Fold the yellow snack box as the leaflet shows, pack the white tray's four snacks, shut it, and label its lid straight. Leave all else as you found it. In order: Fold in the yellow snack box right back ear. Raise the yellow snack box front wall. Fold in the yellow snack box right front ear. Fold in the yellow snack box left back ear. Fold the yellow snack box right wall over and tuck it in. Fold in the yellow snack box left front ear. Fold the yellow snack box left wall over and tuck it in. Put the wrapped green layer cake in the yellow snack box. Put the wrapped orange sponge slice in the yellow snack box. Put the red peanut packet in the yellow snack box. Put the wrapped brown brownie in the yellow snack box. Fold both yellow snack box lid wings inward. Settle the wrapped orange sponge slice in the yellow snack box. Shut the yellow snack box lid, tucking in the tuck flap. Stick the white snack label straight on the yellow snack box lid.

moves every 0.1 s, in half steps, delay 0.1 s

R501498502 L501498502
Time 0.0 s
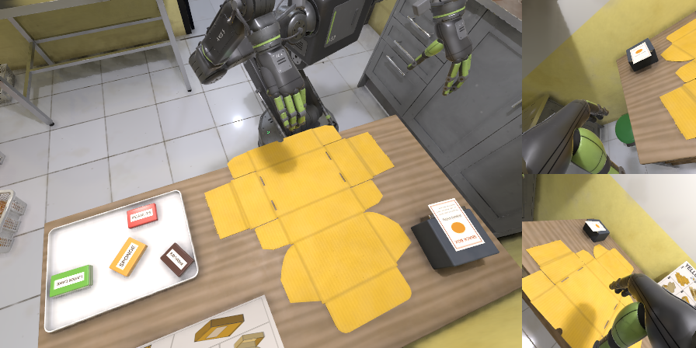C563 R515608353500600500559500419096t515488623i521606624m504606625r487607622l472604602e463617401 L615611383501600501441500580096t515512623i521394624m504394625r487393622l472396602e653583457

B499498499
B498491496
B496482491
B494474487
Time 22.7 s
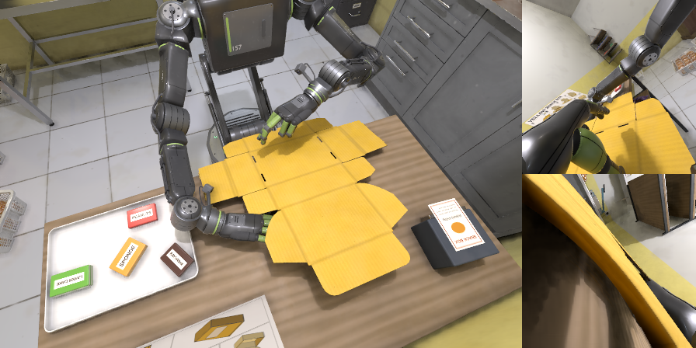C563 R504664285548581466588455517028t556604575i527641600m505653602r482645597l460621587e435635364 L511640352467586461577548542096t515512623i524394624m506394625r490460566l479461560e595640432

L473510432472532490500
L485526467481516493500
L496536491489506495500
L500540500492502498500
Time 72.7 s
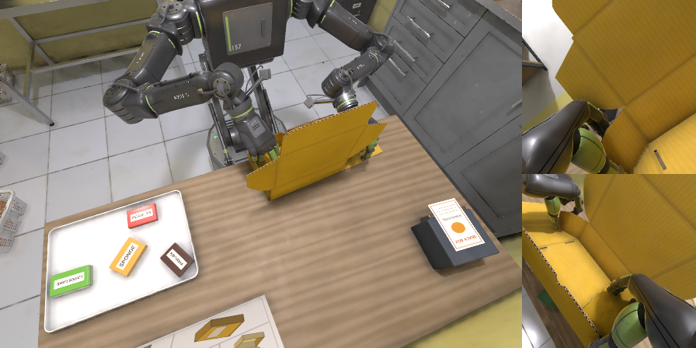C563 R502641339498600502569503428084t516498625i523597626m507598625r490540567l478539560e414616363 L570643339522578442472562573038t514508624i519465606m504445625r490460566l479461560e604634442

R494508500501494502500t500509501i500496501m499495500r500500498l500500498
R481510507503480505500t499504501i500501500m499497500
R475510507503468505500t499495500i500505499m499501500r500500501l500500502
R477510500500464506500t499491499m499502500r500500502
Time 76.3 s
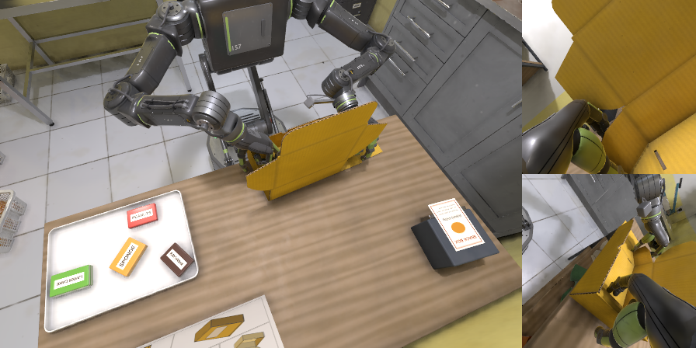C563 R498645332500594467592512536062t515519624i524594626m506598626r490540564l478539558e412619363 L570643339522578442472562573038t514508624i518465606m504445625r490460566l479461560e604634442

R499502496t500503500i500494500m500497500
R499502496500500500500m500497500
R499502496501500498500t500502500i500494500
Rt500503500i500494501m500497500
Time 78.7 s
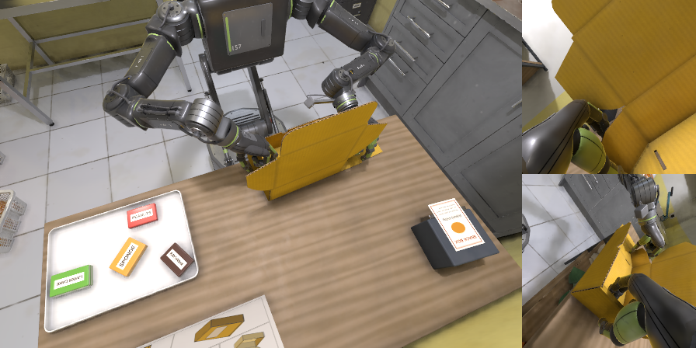C563 R497646331506595469592507538038t516531623i524583625m506585625r490541563l478539557e410621364 L570643339522578442472562573038t514508624i518465606m504445625r490460566l479461560e604634442

hold
Ri500494499m500499500
hold
Rt500501500
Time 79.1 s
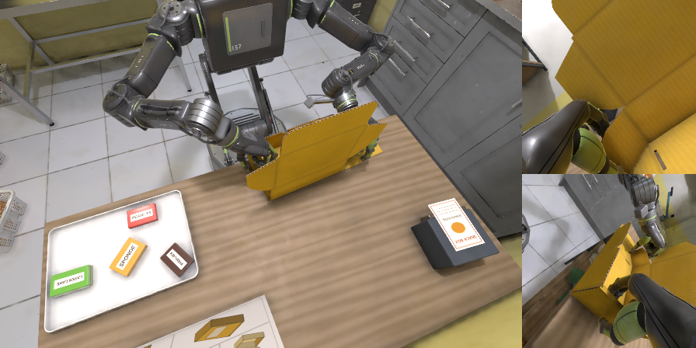C563 R497646331506595469592506538036t516532623i524583626m506584625r490541563l478539557e410621364 L570643339522578442472562573038t514508624i518465606m504445625r490460566l479461560e604634442

Rm500499500
Ri499495500
Rt500501500
hold
Rm500499500
Ri500494500
hold
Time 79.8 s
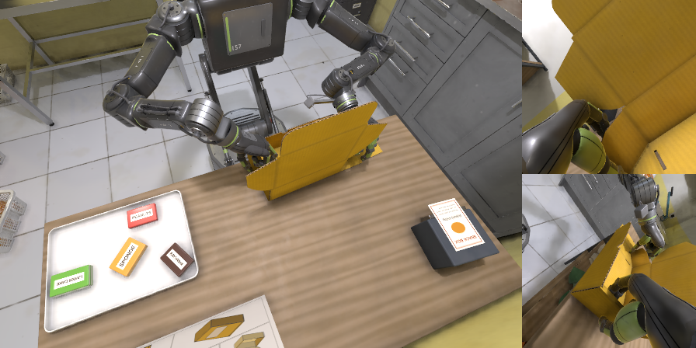C563 R497646331506595469592507538033t516534623i524581625m506583625r490541563l478539557e410621364 L570643339522578442472562573038t514508624i518465606m504445625r490460566l479461560e604634442

Rt500501500
hold
Rm500499500
Ri499494499
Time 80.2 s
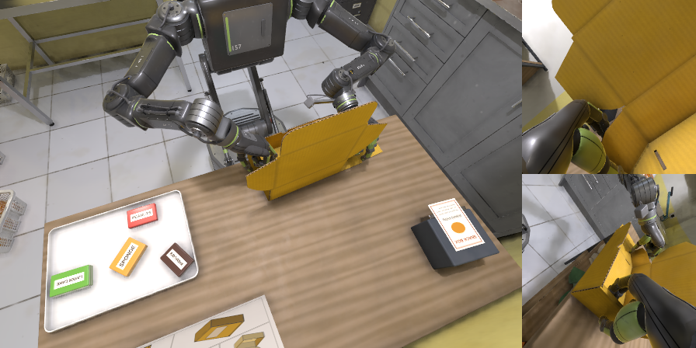C563 R497646331506595469592507538032t516535623i524580626m506582625r490541563l478539557e410621364 L570643339522578442472562573038t514508624i518465606m504445625r490460566l479461560e604634442

hold
hold
R499500496501500498500t500501500i500495500
R499500496502498494500
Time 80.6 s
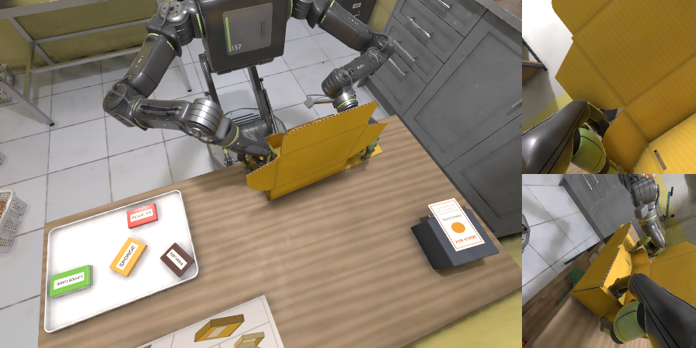C563 R497646331506595469592506538030t516535623i524579625m506581625r490541563l478539557e410621364 L570643339522578442472562573038t514508624i518465606m504445625r490460566l479461560e604634442

R499500496504496493500m500499500
R499500496505496491500t500502500i499494500m500498500l501500499
R499498496505496489500t500503499i499494499r500500499
R497500495505496491500t500504499i499493499m500497500
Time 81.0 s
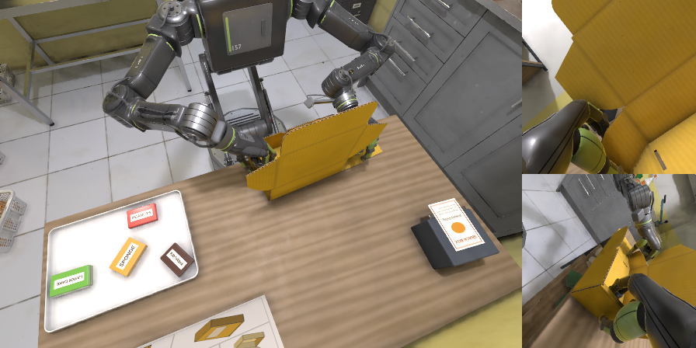C563 R497646331514595472591499541027t516537623i523578626m506580625r490541563l479539557e409623365 L570643339522578442472562573038t514508624i518465606m504445625r490460566l479461560e604634442

R497500495505498491500t500505499i500492499m500497500l500500499
R497500495505498491500t500505499m500497499r500500499
R499500496505496489500t500506498i500491499m500497499
R499500496505496489500t500506498i499490499m500496499
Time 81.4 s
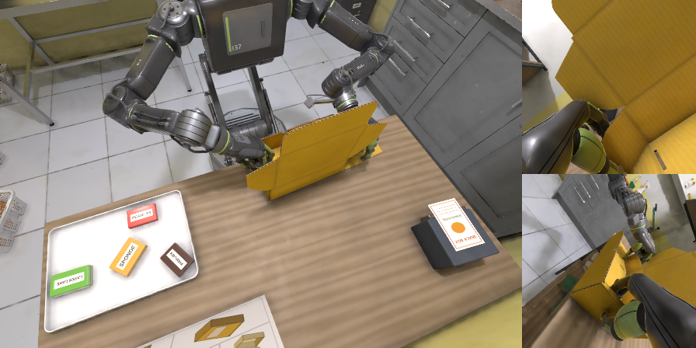C563 R497646331520595475590492542020t516541622i524576626m506577624r490541562l479539556e407625366 L570643339522578442472562573038t514508624i518465606m504445625r490460566l479461560e604634442

R497498495505496491500t501507497i499490498m500496499r500500499l500501499
R499498496505496491500t501507497i499489498m500496499
R499500496505496491500t501508497i499488498m500496499
R499500498505496491500t501509497r500501499
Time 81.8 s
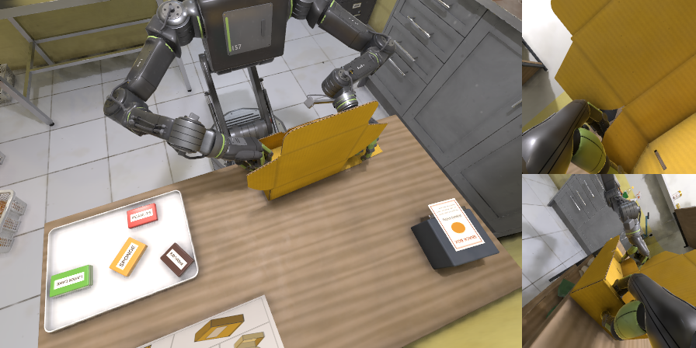C563 R497646331528594479588484545017t516543621i524575626m506574624r490541561l478540555e407627367 L570643339521578442472562573038t514508624i518465606m504445625r490460566l479461560e604634442

R499500498505498491500t501510496i499487497m500495499l500500499
R499498498t501511496
Rt501512495i499486497m500494499r499500499
Rt501513495i498485497
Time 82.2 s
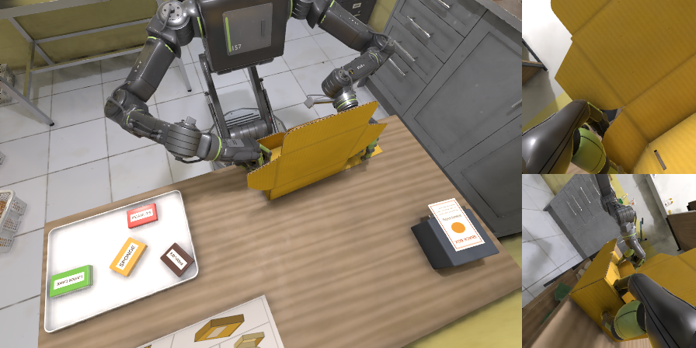C563 R497646331533593481587479545015t516544621i524575626m506574624r490542560l478540554e406629368 L570643339521578442472562573038t514508624i518465606m504445625r490460566l479461560e604634442

Rt502514494m500493498
R501498498501498498500t502515493i498484496m500492497r500500499l501500499
R501500498503498497500t502516493i499483496m500491498
R499500498504498495500t502517492i499482495m500491497
R499500498504496493500
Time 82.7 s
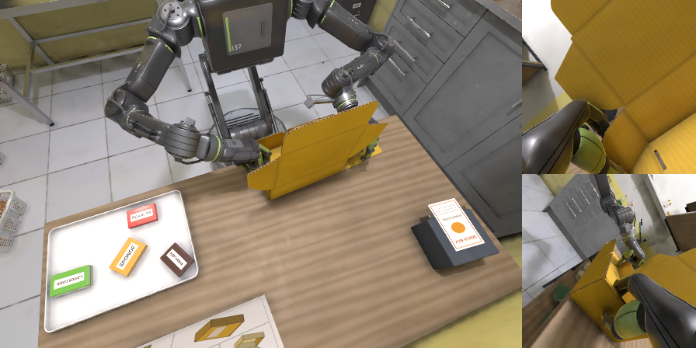C563 R497646331534592482586477545015t516544621i524574626m506573624r490542559l479540553e406629368 L570643339522578442472562573038t514508624i518465606m504445625r490460566l479461560e604634442

R499500498504496493500t502519491i498481495m499490497r500501499l500501499
R499498498504496493500t503520490m499489496
R499498498504498495500
Rt503521489i498480495m500488496r500500499
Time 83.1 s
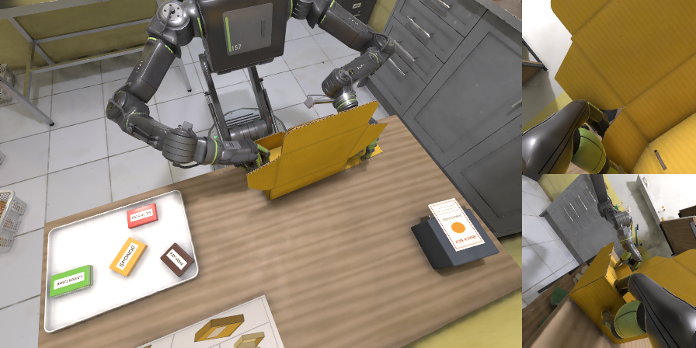C563 R497646331539591485584472547014t516545621i524574626m506573624r490542558l478541553e405631368 L570643339521578442472562573038t514508624i518465606m504445625r490460566l479461560e604634442

R501498498t503522489i498480495m500488496
R501498498501498498500t503524488i498480494m500488496l500500499
Rt503525487i497479494m499488496r500500498
Rt503526486i497479494m499487496
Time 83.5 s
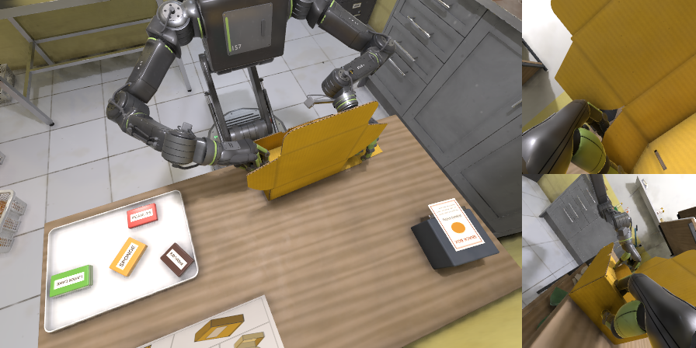C563 R496646331540591485583471547011t516545621i524572626m506571624r490542558l478541552e405631368 L570643339522578442472562573038t514508624i518465606m504445625r490460566l479461560e604634442

Rt503527485i497478493m499486495
R502498499502500499500t504528484
R502500499503500497500
R502500499504498495500
